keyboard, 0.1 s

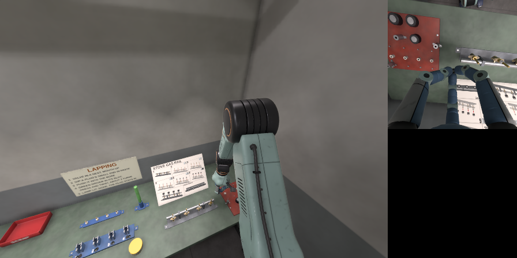R 147 673 477, 1 100 1, -100 1 4, 3, tips 0 -8 147, 11 7 147, -7 4 146. Base. Camera 800, 0 49 87, 100 0 0

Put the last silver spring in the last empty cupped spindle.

> a12 f1 s9 e2 x3
